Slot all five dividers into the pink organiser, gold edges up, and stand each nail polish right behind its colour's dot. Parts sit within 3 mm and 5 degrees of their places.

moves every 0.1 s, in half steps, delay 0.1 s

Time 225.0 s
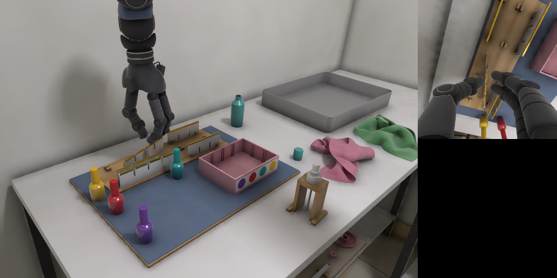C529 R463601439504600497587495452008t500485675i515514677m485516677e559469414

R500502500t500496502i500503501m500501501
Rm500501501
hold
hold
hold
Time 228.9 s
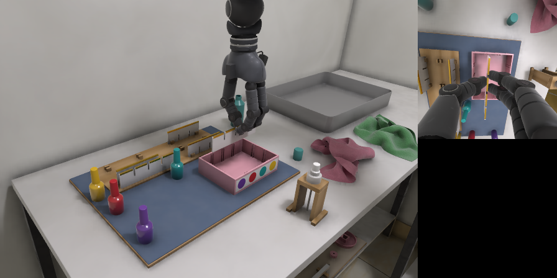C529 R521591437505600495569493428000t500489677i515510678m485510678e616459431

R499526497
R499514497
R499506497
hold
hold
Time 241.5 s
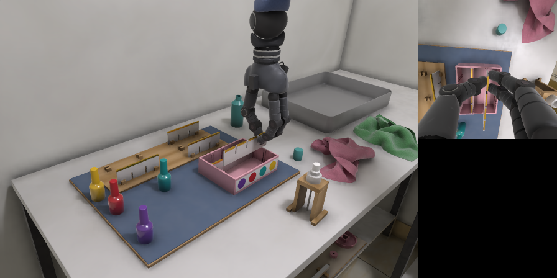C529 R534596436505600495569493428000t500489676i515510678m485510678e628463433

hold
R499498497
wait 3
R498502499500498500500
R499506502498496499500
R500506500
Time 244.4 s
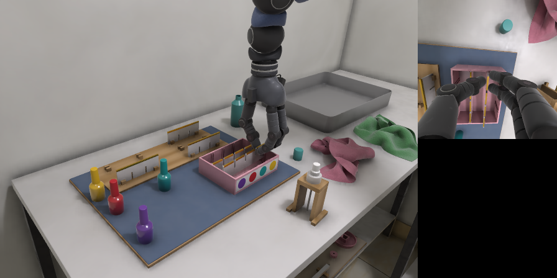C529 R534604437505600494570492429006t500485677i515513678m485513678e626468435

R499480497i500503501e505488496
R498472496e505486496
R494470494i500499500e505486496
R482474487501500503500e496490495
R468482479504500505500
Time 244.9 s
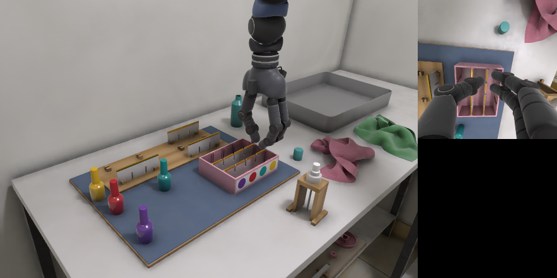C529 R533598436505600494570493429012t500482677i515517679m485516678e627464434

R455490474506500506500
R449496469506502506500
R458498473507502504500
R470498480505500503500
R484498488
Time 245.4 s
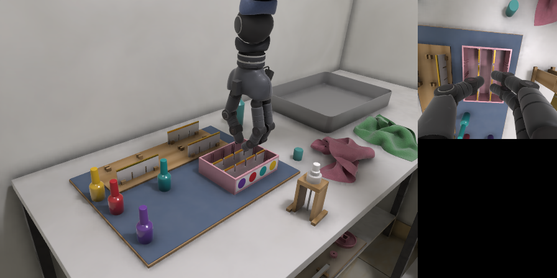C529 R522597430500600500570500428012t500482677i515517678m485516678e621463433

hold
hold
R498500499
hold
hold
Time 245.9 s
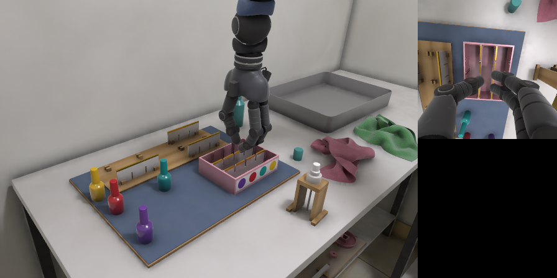C529 R521597429500600500570500428012t500482677i515517678m485516678e619463433

hold
R501500498
R501504498
R501508498
R498508499
R498506499
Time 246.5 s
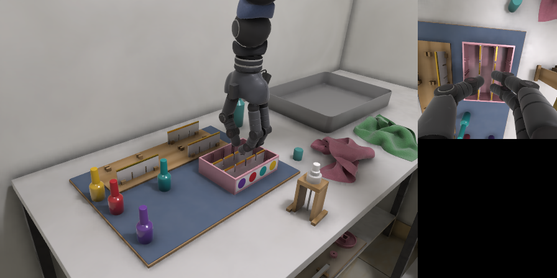C529 R521599430500600500570500428012t500482677i515517678m485516678e619465434

R499506497
R499508497
R499508497
R499508497
R499508497
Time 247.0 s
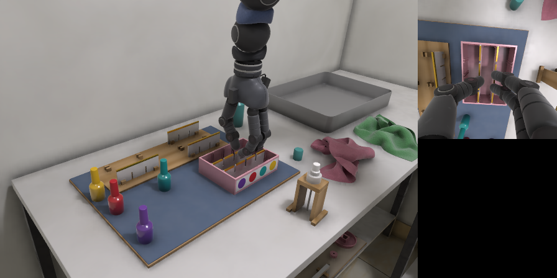C529 R521601430500600500570500428012t500482677i515517678m485516678e618466434

R499508497
R499506497e497504501
R499506497
R499506497
R499508497
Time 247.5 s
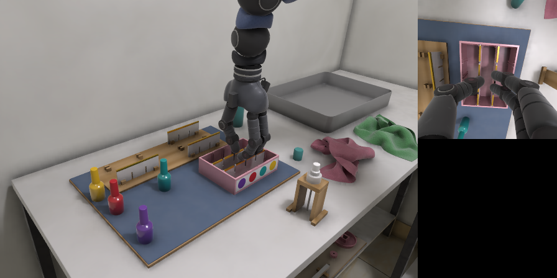C529 R521603430500600500570500428011t500483676i515517678m485516678e618467434

R499498497
hold
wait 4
R499496497
R499492497t500499501
R498486499t500499500
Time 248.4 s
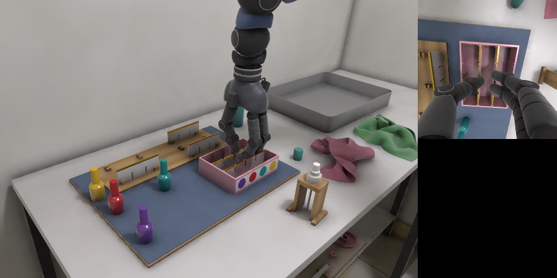C529 R521603430500600500570500428012t500482677i515517678m485516678e618467434

R494482503
R482484515498502499500
R467490530
R449496549499502497500t500501500
R436498565498502496500
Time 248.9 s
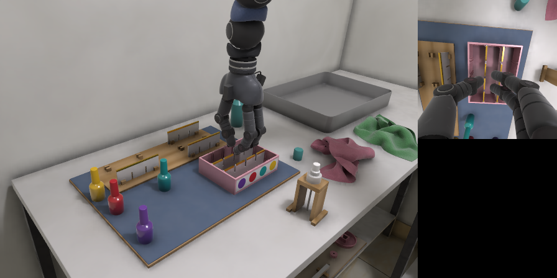C529 R517600433500600499569499428013t500481677i515517678m485516678e615466434

R432498567498502496500e426516492
R437498563499502497500e428514489
R453498547e445514492
R472498530500500500500e464514495
R488498514
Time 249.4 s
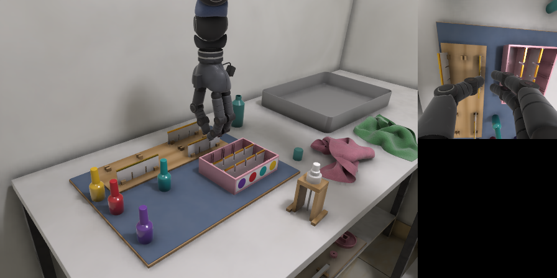C529 R501601450503600496568495427012t500482677i515517678m485516678e598470431

R494502503
R498504499
hold
hold
hold
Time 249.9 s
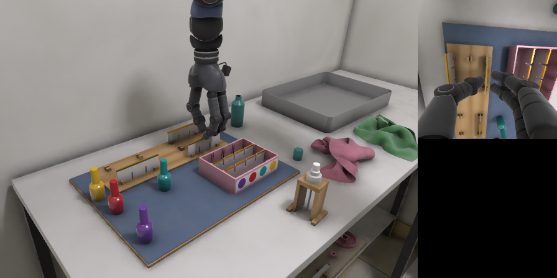C529 R500601452503600496568495427012t500482677i515517678m485516678e596471431

hold
R498502496
R497510498
R498518499
R498522499t500504500i500495500m500495500
R499520497t500505500i500494500
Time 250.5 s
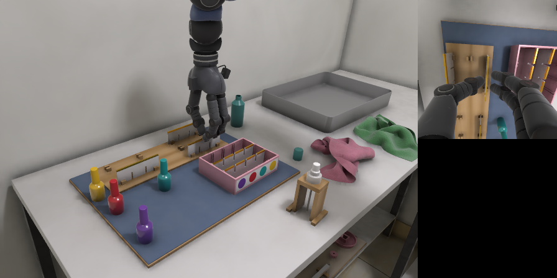C529 R499604452503600496568495427012t500482677i515517678m485516678e595473432

R499514497t500505500i500494500m500495500
Rt500505500i500494500m500494500
Rt500505500i500495500m500494500
Rt500503499i500497499m500498499
Rt500507496i500495497m500496497
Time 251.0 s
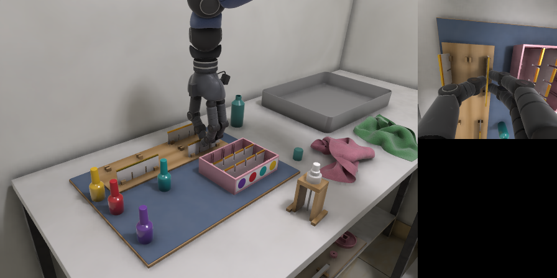C529 R499607452503600496568495427000t500488677i515510679m485510679e594475432

Rt500511494i500492495m500492495
R498494499
R499482497t500511495i500491496m500491496
R500470496501502498500m500491497
R504460493501508498500
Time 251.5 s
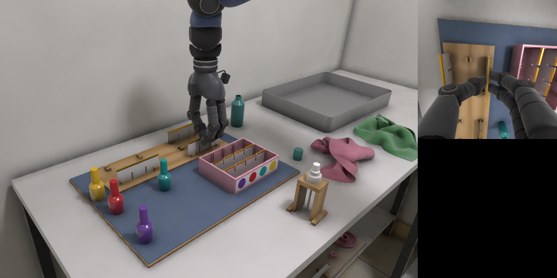C529 R499606452503600496568495427000t500489676i515510678m485510678e595474432

R507454488500516500500
R515456481498532499500
R522464473498546499500e533496507
R529478468498560499500e543506513
R532488463498568499500
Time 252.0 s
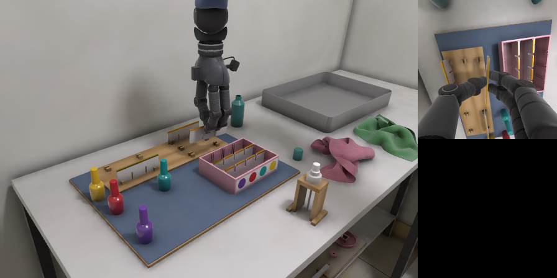C529 R503596449502600495549495413000t500489676i515510678m485510678e601470432

R534496460498572499500
R535498458498572499500
R534498460498572499500e551528515
R535498458497572498500e552526514
R534496460498572499500e550526513
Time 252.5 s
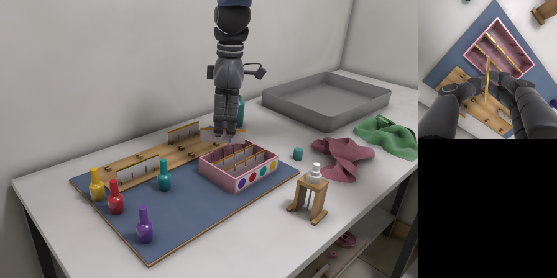C529 R513595437498600494478494403000t500489676i515510678m485510678e620476438

R532496463498568499500e547524511
R528500467498558499500e539522508
R522500473498546499500e527502501
R513498482498530499500e516480496
R506496490498516499500e507480495
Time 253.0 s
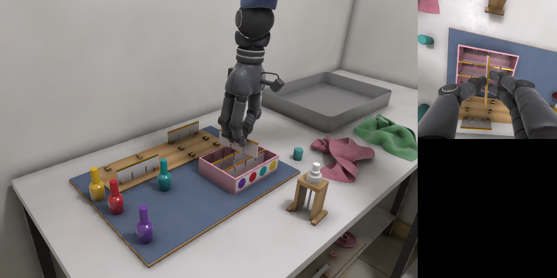C529 R521595430495600495433493426000t500489676i515510678m485510678e628479439

R501498494e505492499
R501500498
R499504497500500500500
R499508497
R499506497
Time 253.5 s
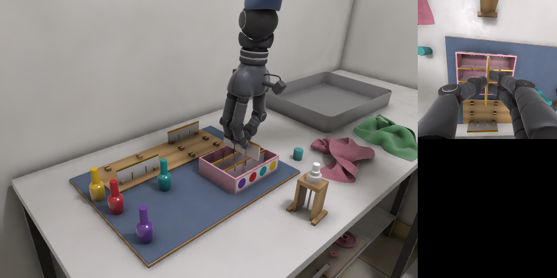C529 R522595429495600495428493431000t500489676i515510678m485510678e629476438

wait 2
R499498497
hold
R498500499
R498500499501500503500
R498502499
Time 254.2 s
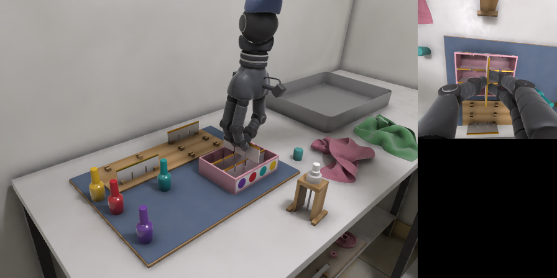C529 R522597429495600495428493431000t500489676i515510678m485510678e629477438

R498504499
R498504499
R499506497
R499506497
R499506497
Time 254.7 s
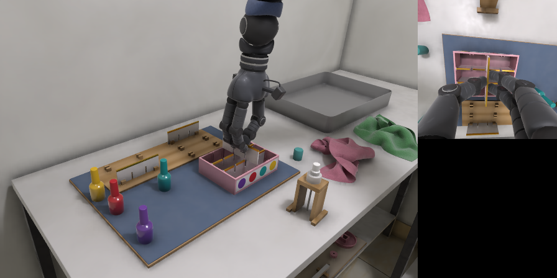C529 R521598429494600495428492431000t500489676i515510678m485510678e629478439

R499508497
R499508497
R499506497
R499506497
R499508497
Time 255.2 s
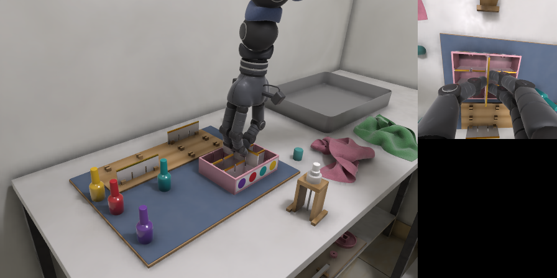C529 R521601429494600495428492431000t500489676i515510678m485510678e629480439

R499506497
R499506497
R499506497
R499506497
hold
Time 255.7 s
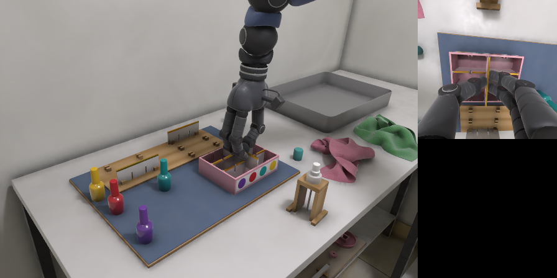C529 R521603429494600495428492431000t500489676i515510678m485510678e629482440

hold
R498498499t500508497i500494498m500493497
Rt500503499i500498499m500498499
R499498497t500499500i500501500m500501500
Rt500498500i500502500m500502500
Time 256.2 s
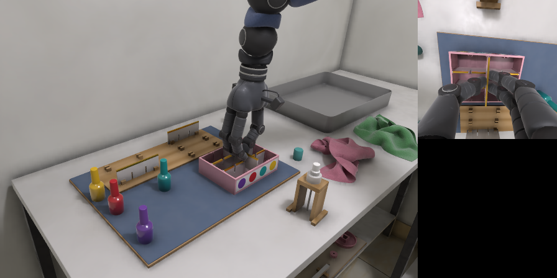C529 R521604429494600495428492431000t500489676i515510678m485510678e629482440

Rt500497500i500503500m500503500
R499496497t500496500i500504500m500504500
R499490497t500495500i500505500m500505500
R499484497t500497500e504488498
R498480499m500502500
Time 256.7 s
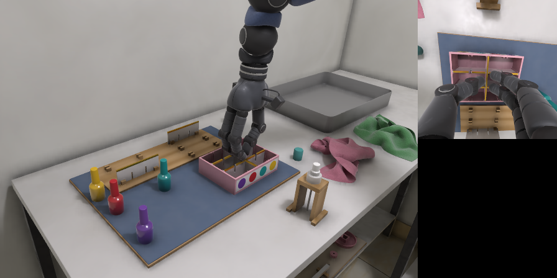C529 R521603429494600495428492431010t500483677i515515678m485515678e629482440

R496478500500498500500
R490484506500492500500
R482492515500482500500
R471496527501466498500
R461498540501454498500
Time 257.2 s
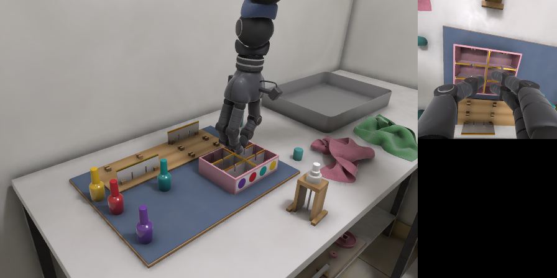C529 R518599433495600494439492421011t500482677i515516678m485516678e625478439

R450498552503442499500e434484490
R444498558502434501500e426480485
R441496559502432501500
R441496559504432500500
R441496559504430500500
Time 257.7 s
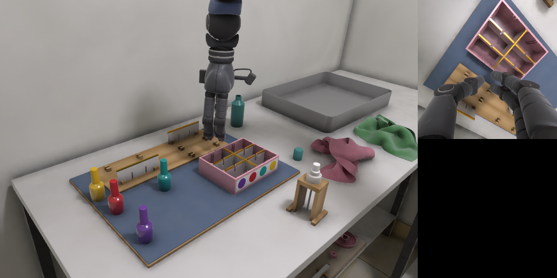C529 R503599449499600493494493400011t500482677i515516678m485516678e604473434

R441498559503430502500
R441498559503430502500e408490468
R444498558503432502500e405492464
R449496549503442502500e422506472
R459498539503452502500e443526486
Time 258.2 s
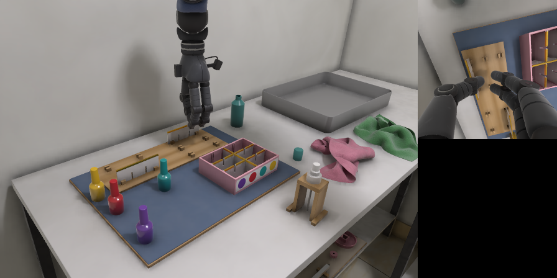C529 R489599463503600494550493413011t500482677i515516678m485516678e584470427

R472500528503466502500e460528493
R486504517504480500500
R493506505
R498508496502498501500
R499508497
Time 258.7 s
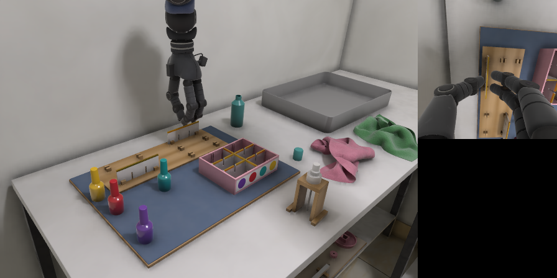C529 R484601469503600496568495427011t500482677i515516678m485516678e575474425

hold
hold
hold
R500498496
hold
R499500497
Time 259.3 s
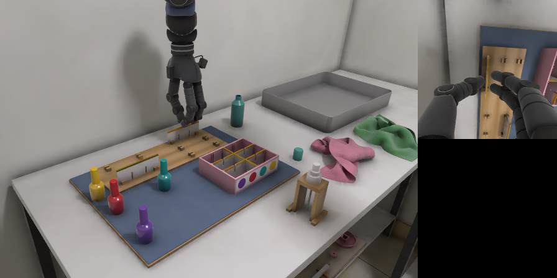C529 R484602469503600496568495427011t500482677i515516678m485516678e575475425

R499504495
R499512495
R500520496
R499522497t500505500i500496500m500495500
R499516497
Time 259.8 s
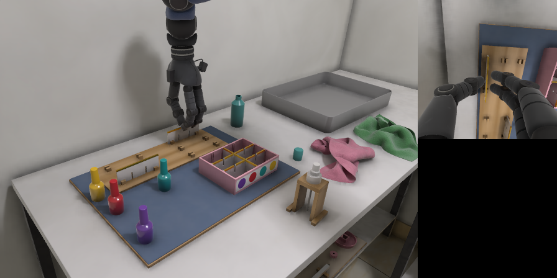C529 R484605468503600496568495427011t500482677i515516678m485516678e575476426

R499506497501500498500t500505500i500496500m500495500
R499500497t500505500i500495500m500494500
Rt500505500m500495500
Rt500499500i500495500m500499500
Rt500503498i500498499m500497498
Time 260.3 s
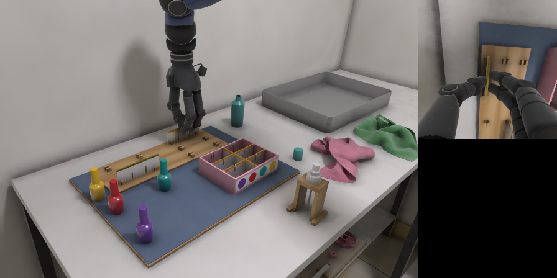C529 R484607468504600497568495427000t500488677i515511678m485511679e574478426

R499496497t500508496i500496498m500494497
R499490497t500513494i500494496m500491496
R499478497i500493496m500491496
R504464493500504500500
R508452486500512500500
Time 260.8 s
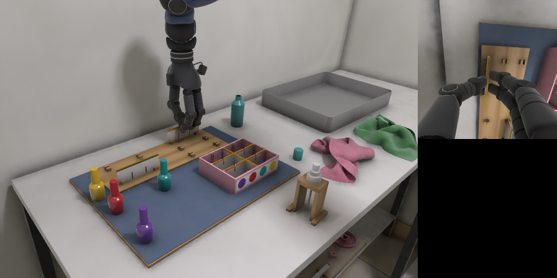C529 R484606468504600497568495427000t500489676i515510677m485510678e574477425

R518452473500524500500i500492497
R527460456498538499500
R537470443498554499500
R543482432498564499500
R547492426497570498500e574514528
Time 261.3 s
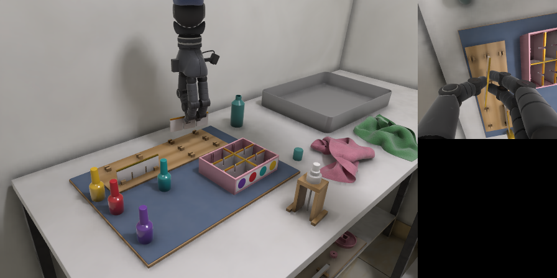C529 R490595460502600496544495410000t500489676i515510677m485510678e587471429

R548496424497572498500e570518526
R549498422497572498500e570526526
R549500422498572499500e573530525
R549500422498572499500e570530522
R548498424496572500500e564528518
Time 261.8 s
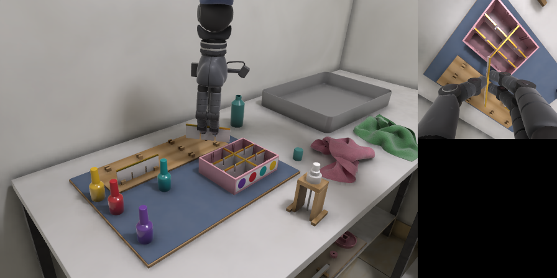C529 R503594440498600495479495402000t500489676i515510677m485510678e608475436

R544498431496564500500
R535498442497554498500
R524500458498538499500e525512505
R512500475498522499500e516494500
R508500486498510499500e505484496
